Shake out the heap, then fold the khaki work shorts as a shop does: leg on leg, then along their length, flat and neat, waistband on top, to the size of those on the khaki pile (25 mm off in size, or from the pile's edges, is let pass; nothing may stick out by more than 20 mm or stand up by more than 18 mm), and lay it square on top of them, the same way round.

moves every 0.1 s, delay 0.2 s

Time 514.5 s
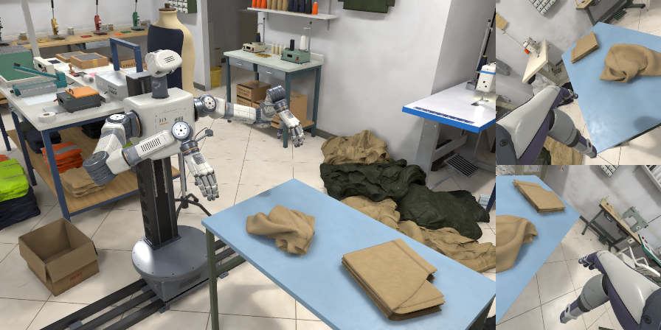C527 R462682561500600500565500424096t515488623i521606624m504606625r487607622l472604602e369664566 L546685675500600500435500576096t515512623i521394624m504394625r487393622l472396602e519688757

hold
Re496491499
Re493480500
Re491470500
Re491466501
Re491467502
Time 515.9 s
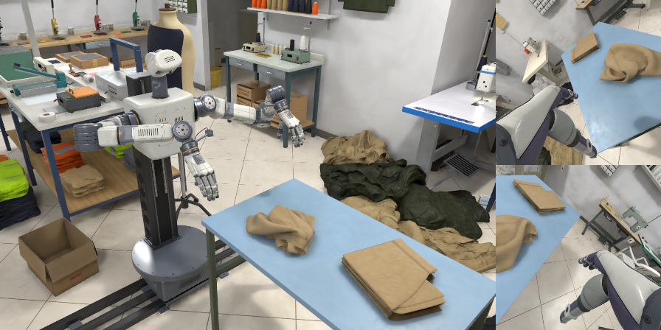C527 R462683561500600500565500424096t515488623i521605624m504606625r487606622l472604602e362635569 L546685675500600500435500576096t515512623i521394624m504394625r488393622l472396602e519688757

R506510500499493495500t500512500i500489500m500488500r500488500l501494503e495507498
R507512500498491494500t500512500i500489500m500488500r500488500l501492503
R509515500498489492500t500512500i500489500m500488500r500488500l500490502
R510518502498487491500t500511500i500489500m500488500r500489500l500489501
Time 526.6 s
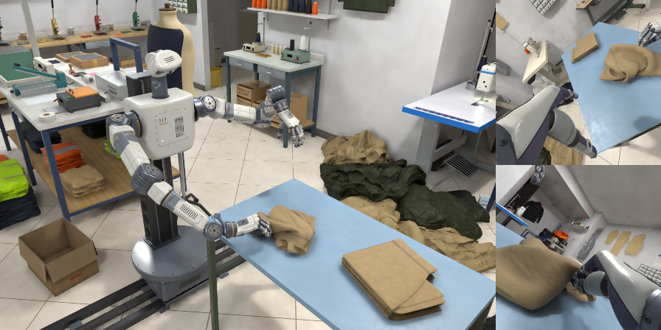C527 R518738572574565518563424515000t515547624i523550626m506548626r488547622l472549609e403684581 L546685675500600500435500576096t515512623i521394624m504394625r488393622l472396602e519688757

hold
hold
Rt500497500i498499499m498503499r500504500l500502500
Rt500495500i499501500m498504500l500504500
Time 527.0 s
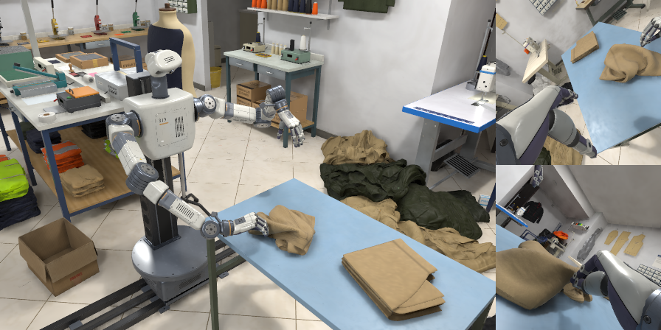C527 R516735571574565518563424515000t515547624i523550626m506548626r488547622l472549609e400682579 L546685675500600500435500576096t515512623i521394624m504394625r487393622l472396602e519688757

Rt499495499m498503500
Rt500501498i500497499m499501500
hold
Ri500497499m500499500
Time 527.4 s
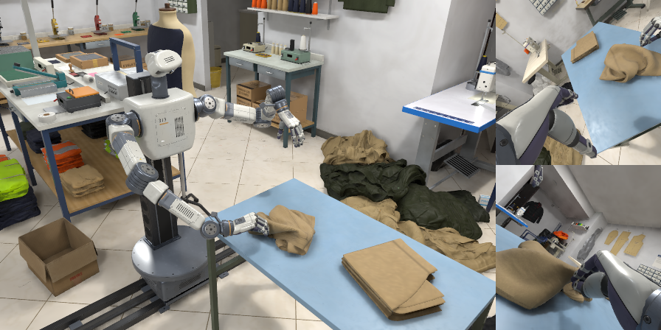C527 R516736571574565518563424515000t514543624i522553626m504551626r488551622l472552609e400682579 L546685675500600500435500576096t515512623i521394624m504394625r488393622l472396602e519688757

R498500499t501500500i500501500m500502500r500503500l500503501 L499501497500501500500t500497501i500502501m500501500r500504500l500503501
R495499498t500487502i501512502m500510502r499512501l498513502 L498501491500503500500t500485504i500508503m500504501
R491497495t500473501i502528502m498527501r500523501l499523501 L496503482500506500500t500495501i500503501m500502500l500502501
R488496493500499500500t500470500i500525500m500528500r500524500l500524500 L495504474500509500500t500483503i500509502m500507500
R484495491500498500500i498516499m501520499r501516499 L493506467500512500500t500501500i500498500m500500499
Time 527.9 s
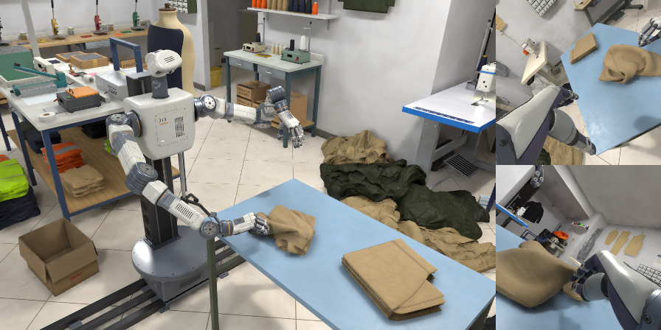C527 R515735571574565518563424515000t514541624i522554626m503553626r487555622l472557610e399681578 L546686674500600500436500577096t515508624i521397625m504395625r488396622l472398603e519688757

R481495490i498508498m502509499r500510499l502510498 L491508460500515500500t500507499i500496499m500500499l500501501
R479494490500498500500t501497500m501503499r500506499l501506499 L489510456500516500500m500498500
R479493489500498500500l501504499 L488511454500517500500l500499500
R480493490500498500500 L488512454500517500500
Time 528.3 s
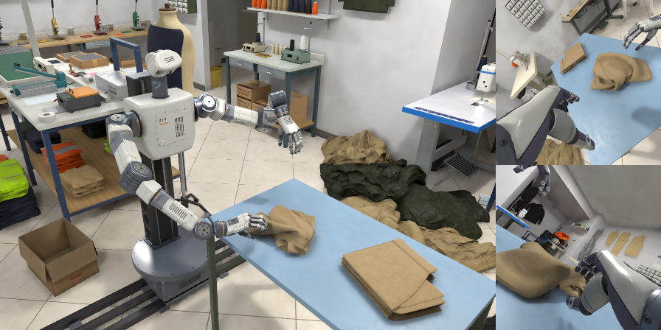C527 R508733568574565519563424516054t514512624i521580626m504582626r488580622l472582610e395679575 L543688660500600500451500587090t515504625i521400626m504398625r488397622l472398604e522691747

R481495491500498500500 L488513454499517500500l500499500
R483495492500498500500 L488514455499517500500
R485495492500498500500 L488514456499517500500
R486495494500498500500 L488515455500517499500
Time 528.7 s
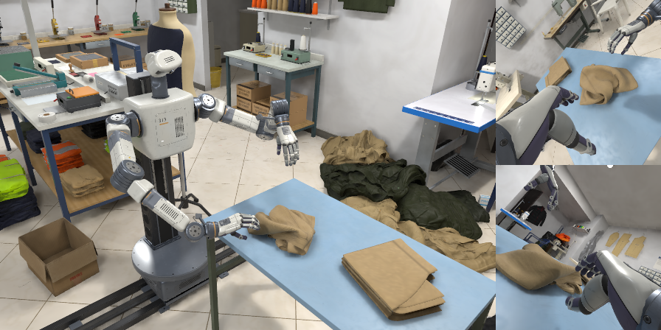C527 R502731564573565520562424518056t515511624i522582626m504582625r487583621l473584609e389676572 L539692644499600500469499595096t515508624i521398625m504397625r488397622l472399604e524694731

R487497494500498500500 L487516456500517499500
R489496495500498500500 L487516456500517500500
R491497496500498500500 L486516457499517500500
R493497497500498500500 L486516457499516500500
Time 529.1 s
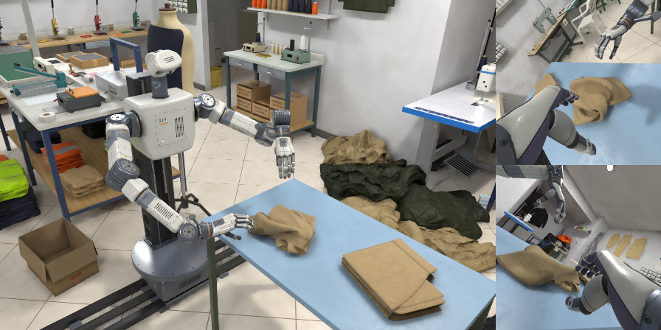C527 R496730562573565522562424519056t515511624i522582626m504582625r487583621l473585609e385674570 L534698627500600501491499600096t515508624i521398625m504397625r488397622l472398604e523696717

R494498498 L485517457499515500500
R496498498500499500500 L485516456500514500500
R496498499501499500500 L484516456500513500500
R496498499501498500500 L484516457500512500500
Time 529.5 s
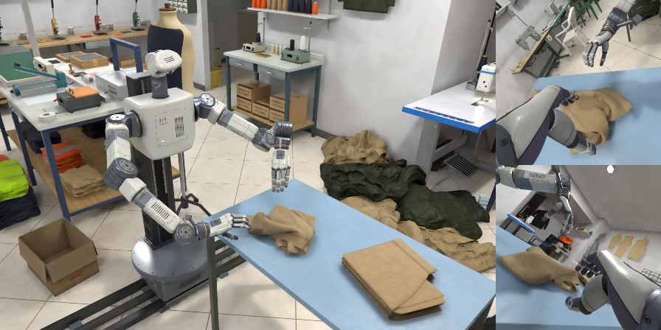C527 R493728560573565524561424521056t515511624i522582626m504582625r487583621l473585609e383672570 L528705609500600500515500599096t515508624i521398625m504397625r488397622l472398604e520697703

R496498499 L484518459499512500500
R497499499 L485522461499514500500
R498499499500499500500 L486526464499515500500
L490532473500513499500
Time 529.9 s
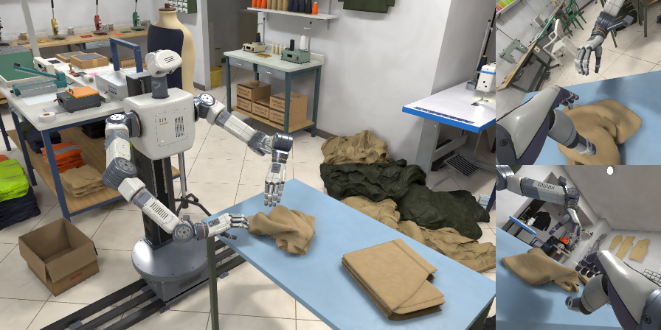C527 R491728560572564526561423521056t515511624i522582626m504582625r487583621l473585609e383672569 L522712592499600500531500595096t515508624i521398625m504397625r488397622l472398604e515695688

R499499500 L494539483500509499500
R500500501499499500500 L498541493500505500500
L500539498
R500500500 L500531499
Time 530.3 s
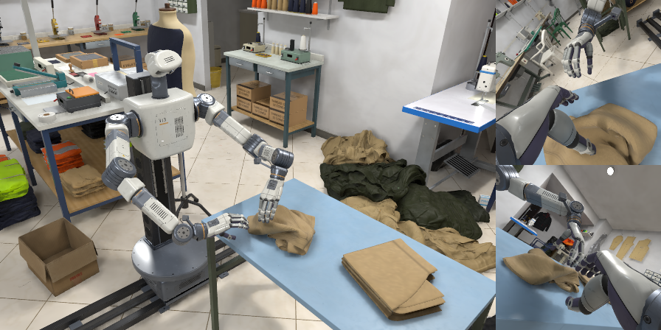C527 R491727560572564526561423522056t515511624i522582626m504582625r487583621l473585609e383672569 L519725583500600501546499589096t515508624i521398625m504397625r488397622l472398604e509695678

L500525500
L500515500
L500508500
hold
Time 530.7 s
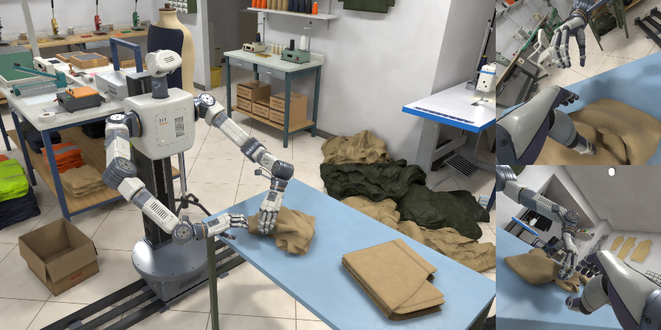C527 R491727560572565526560424523056t515511624i522582626m504582625r487583621l473585609e383671569 L519736583500600501546500589096t515508624i521398625m504397625r488397622l472398604e506699678

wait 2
Lt500493500i500503500m500505500r500505500l500501501
hold
Lt500494500i500504500m500505500r500505500l500502501
Lt500494500i500504500m500505500r500505500l500504502
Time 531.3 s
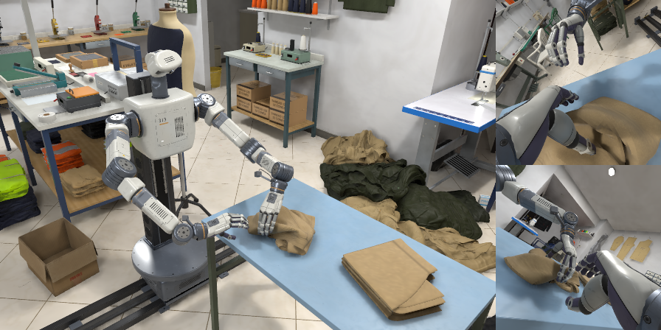C527 R491727560572565526560424523056t515511624i522582626m504582625r487583621l473585609e383671569 L519737583500600500546500589094t515507624i521399626m504398625r488398622l472398604e506700678

Lt500493500i500504500m500505500r500505500l500505502
Lt500493500i500504500m500505500r500505500l500505502
Lt500494500i500503500m500505500r500505500l500505502
Lt500494500i500504500m500505500r500505500l500506501
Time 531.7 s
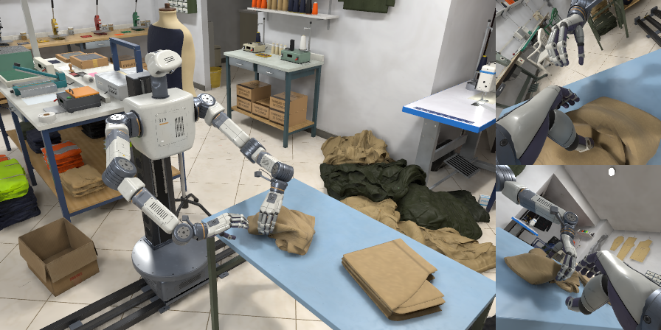C527 R491727560572565526560424523056t515511624i522582626m504582625r487583621l473585609e383671569 L519737583500600500546500589078t515498624i521405626m504405625r488405622l472404607e506700678

Lt500495500m500505500r500505500l500505501
Lt500495500i500503500m500505500r500505500l500503500
Lt500495500i500503500m500505500r500505500l499499499
Li500504500m500505500r500505500l499497498
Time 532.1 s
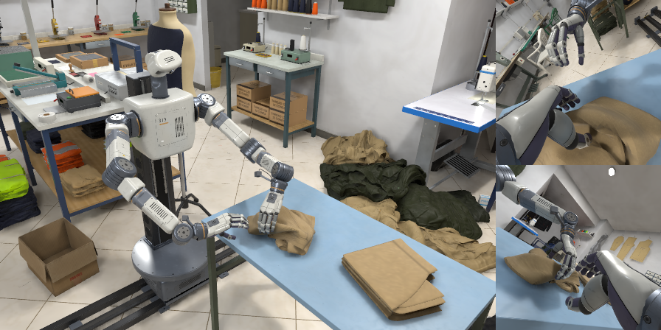C527 R491727560572565526560424523056t515511624i522582626m504582625r487583621l473585609e383671569 L519737583500600500546500589065t515491624i521409626m504411625r488411621l473415610e506700678

Lt500496500m500505500r500505500l499496498
Lt500497500i500504500m500505500r500505500l499493498
Lt500497500i500504500m500505500r500505500l499492498
Lt500497500i500504500m500505500r500505500
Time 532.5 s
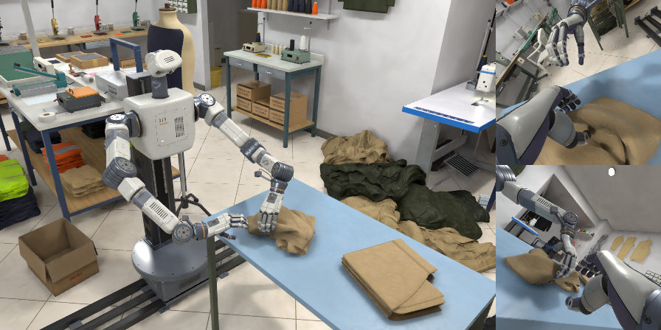C527 R491727560572565526560424523056t515511624i522582626m504582625r487583621l473585609e383671569 L519737583500600500546500589056t515486624i521413626m504418625r488418622l474418611e506700678

Lt500497500i500504500m500505500r500505500
Lt500497500i500504500m500505500r500505500
Lt500497500i500504500m500505500r500505500
Lt500502500i500505500m500505500r500505500
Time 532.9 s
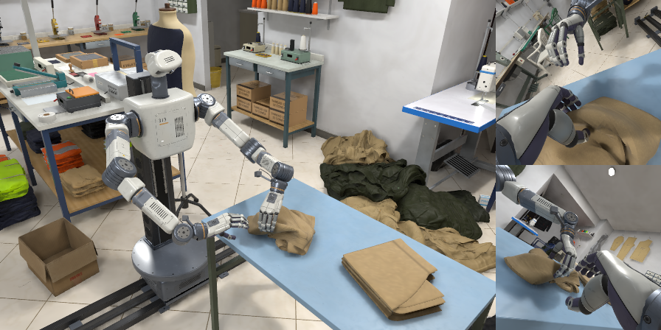C527 R491727560572565526560424523056t515511624i522582626m504582625r487583621l473585609e383671569 L519737583500600500546500589047t515482624i521418626m504424625r488424622l473410609e506700678

Li500505500m500505500r500505500
Li500506500m500505500r500505500
Li500506500m500505500r500505500
Li500506500m500505500r500505500
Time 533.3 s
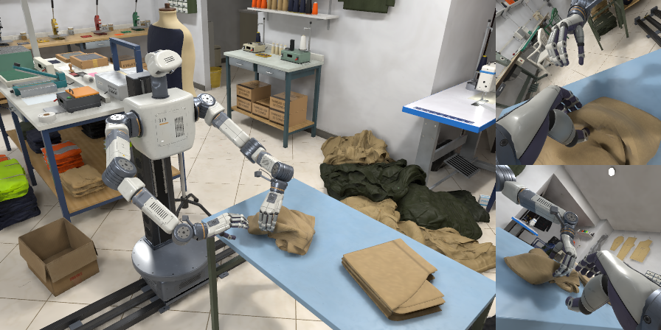C527 R491727560572565526560424523056t515511624i522582626m504582625r487583621l473585609e383671569 L519737583500600500546500589041t515481624i521423626m504429625r488429622l472410609e506700678

Li500506500m500505500r500505500
Li500506500m500505500r500505500
Li500506500m500505500r500505500
Li500506500m500505500r500505500
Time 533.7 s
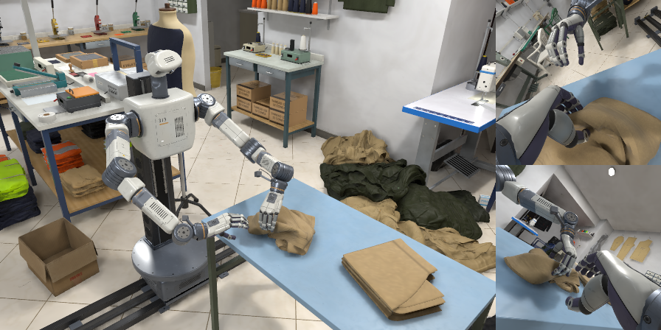C527 R491727560572565526560424523056t515511624i522582626m504582625r487583621l473585609e383671569 L519737583500600500546500589035t515483624i521431626m504436625r488436622l472410609e506700678

Li500507500m500505500r500505500
Li500507499m500506499r500505500
Li500507499m500506499r500505500
Li500506500m500505500r500505500
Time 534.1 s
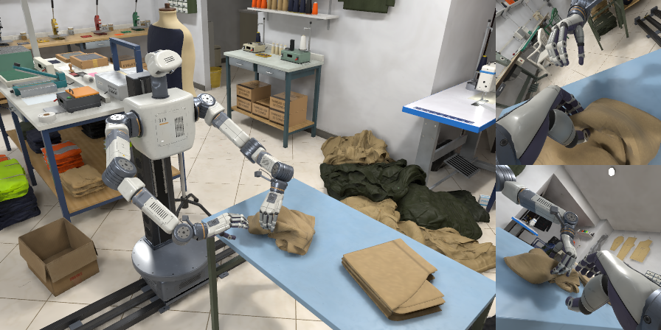C527 R491727560572565526560424523056t515511624i522582626m504582625r487583621l473585609e383671569 L519737583500600500546500589028t515483624i521438626m504442626r488442622l472410609e506700678

Lm500504500r500505500
Li500505500m500504500r500505500
Li500506499m500505500r500505500
Li500506499
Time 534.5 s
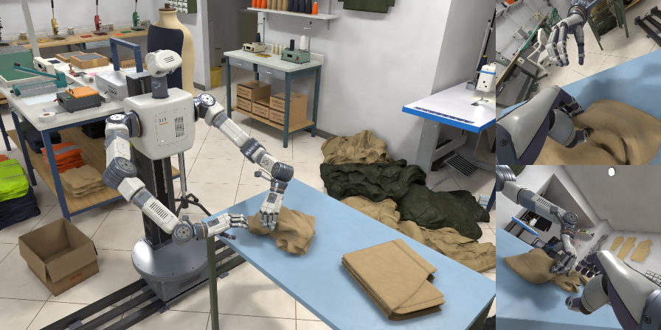C527 R491727560572565526560424523056t515511624i522582626m504582625r487583621l473585609e383671569 L519737583500600500546500589022t515483624i521446626m504448625r488448622l472410609e506700678

Lt500491499i500503499m500501499
Lt501477496i499509496m500504497
Lt503465490i498516492m500507495l500501500
Lt503466488i498515492m501510496
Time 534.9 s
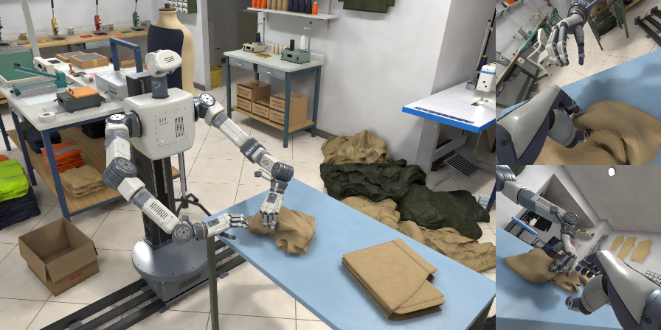C527 R491727560572565526560424523056t515511624i522582626m504582625r487583621l473585609e383671569 L519737583500600500546500589015t515482624i521451625m504453625r488452622l472410609e506700678

Li498515492l500502500
Lt503470488m502506497l500502501
Lt503470487l500503501
L500501500t503469487m502506496
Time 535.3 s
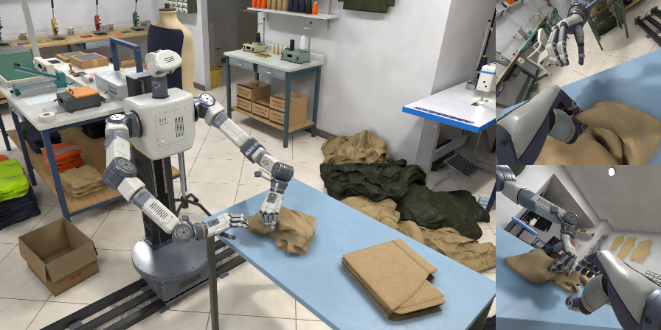C527 R491727560572565526560424523056t515511624i522582626m504582625r487583621l473585609e383671569 L519737583500600500546500589000t516469623i521454624m503457624r488453622l472411609e506700678

Ll501500500
Ll500499500
hold
Lt503469486l500499500
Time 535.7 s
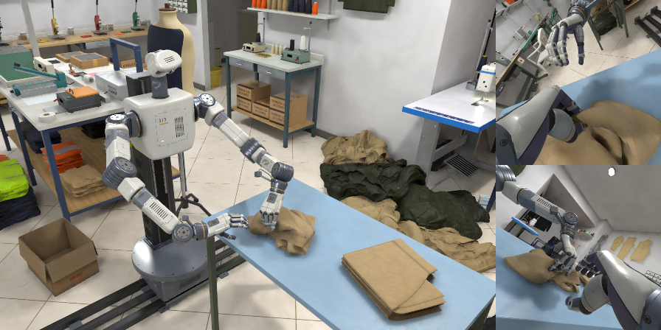C527 R491727560572565526560424523056t515511624i522582626m504582625r487583621l473585609e383671569 L519737583500600500546500589000t516468623i521454624m503456624r488453622l472414610e506700678

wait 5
L500501500
hold
hold
hold
hold
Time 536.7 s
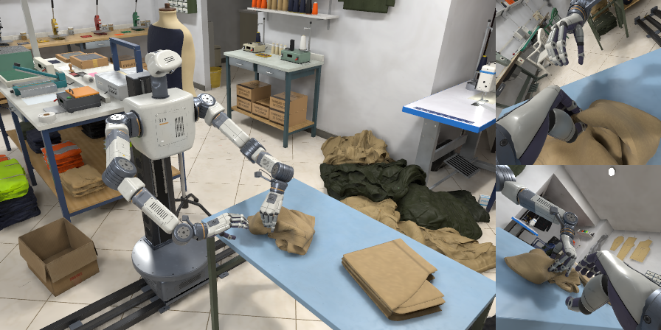C527 R491727560572565526560424523056t515511624i522582626m504582625r487583621l473585609e383671569 L519738583500600500546500589000t517467623i521453624m503456624r488453622l472412610e506700678

hold
hold
hold
hold
hold
L500501500
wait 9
L500501500
hold
hold
hold
L501495501
L502490502
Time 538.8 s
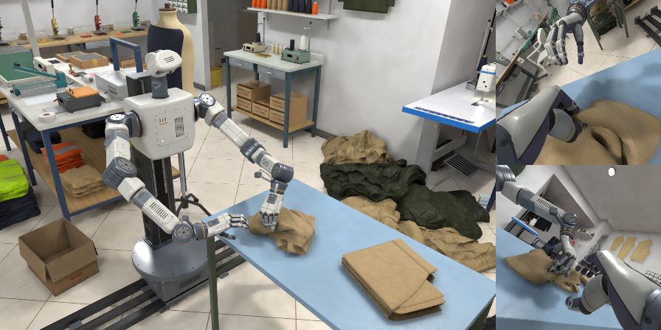C527 R491727560572565526560424523056t515511624i522582626m504582625r487583621l473585609e383671569 L519738583500600500546500589000t517467623i521453624m503456624r488453622l472412610e506700678

L504483503
L505478504
L506472505
L507468506
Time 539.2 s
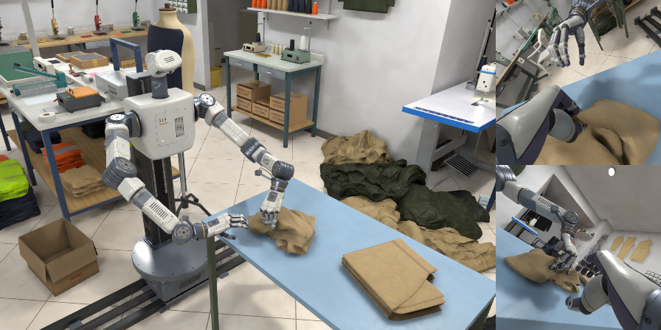C527 R491727560572565526560424523056t515511624i522582626m504582625r487583621l473585609e383671569 L519735583500600500546500589000t517467623i521453624m503456624r488453622l472412610e507699678

L507465506
L508464506
L508464506
L507465506
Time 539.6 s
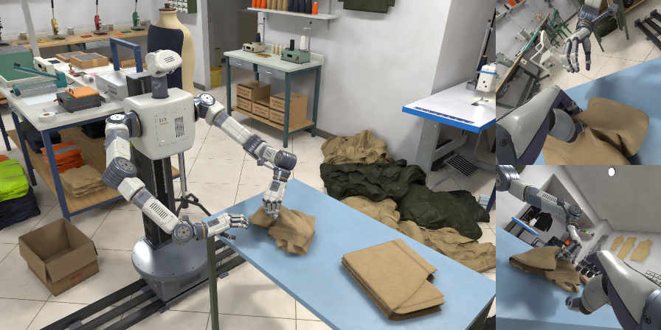C527 R491727560572565526560424523056t515511624i522582626m504582625r487583621l473585609e383671569 L522725585500600500546500589000t517467623i521453624m503456624r488453622l472412610e509695679

L506468506
L505473505
L504479504
L503485502
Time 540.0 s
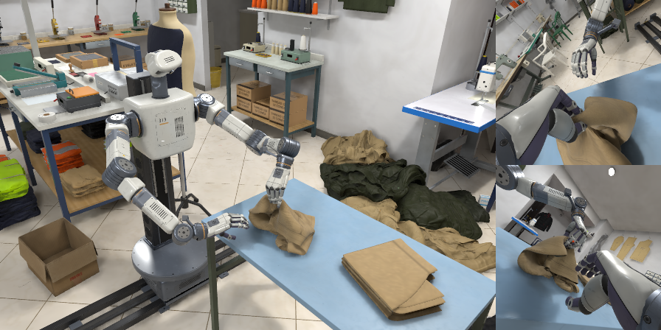C527 R491727560572565526560424523056t515511624i522582626m504582625r487583621l473585609e383671569 L525711588500600500546500589000t517467623i521453624m503456624r488453622l472412610e512689679

L502491501
hold
hold
hold
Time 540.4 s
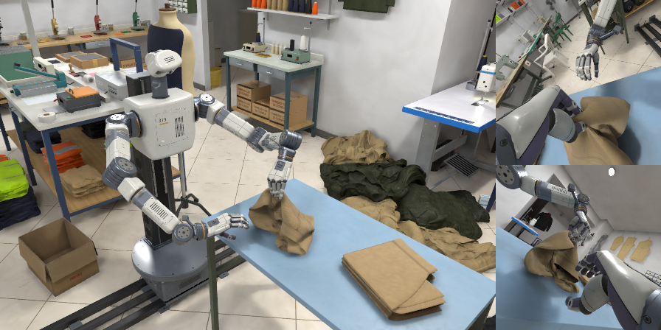C527 R491727560572565526560424523056t515511624i522582626m504582625r487583621l473585609e383671569 L526704589500600500546500589000t517467623i521453624m503456624r488453622l472412610e513686678

hold
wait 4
L501493502
L502485503500499500500
L504474504499498500500
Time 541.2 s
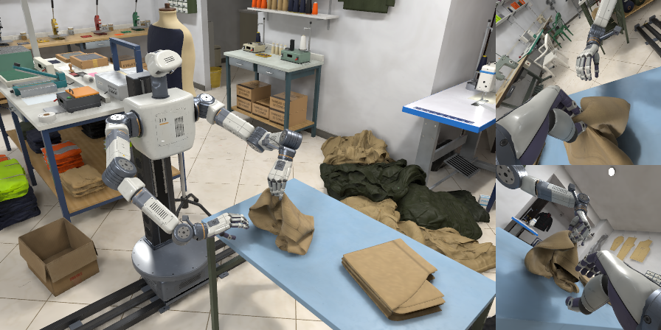C527 R491727560572565526560424523056t515511624i522582626m504582625r487583621l473585609e383671569 L526704589500600500546500589000t517467623i521453624m503456624r488453622l472412610e513686678

L505467505500497500500
L507457507500497499500
L507450509500496499500
L507445510500496500500
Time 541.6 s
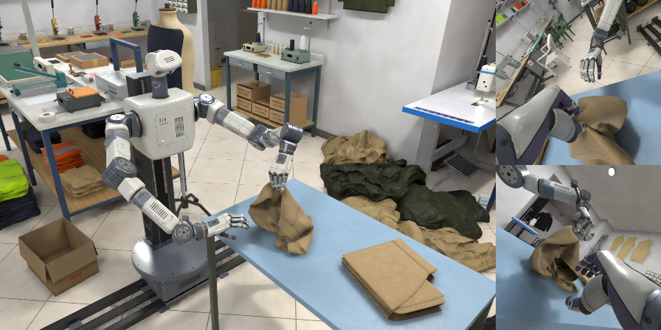C527 R491727560572565526560424523056t515511624i522582626m504582625r487583621l473585609e383671569 L527696590500600500544500590000t516467623i521453624m503456624r488453622l472412610e515682678

L506446511500496500500
L506446511500496500500
L506446511500496500500
L506446512500496500500
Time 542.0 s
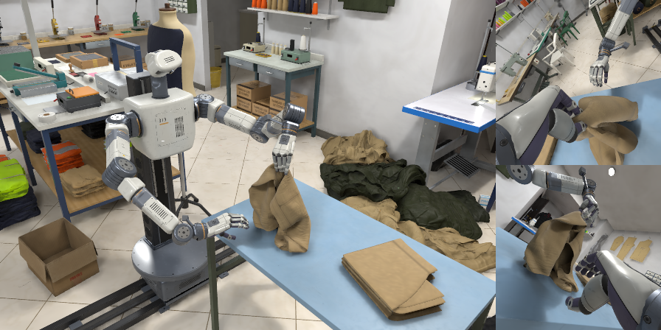C527 R491727560572565526560424523056t515511624i522582626m504582625r487583621l473585609e383671569 L530677593500600500540500592000t516467623i521453624m503456624r488453622l472412610e517672678

Re499500500 L505446512500496500500e501462501
Re503498500 L504446513498496500500
L504446514497497501500
L503447516495497501500
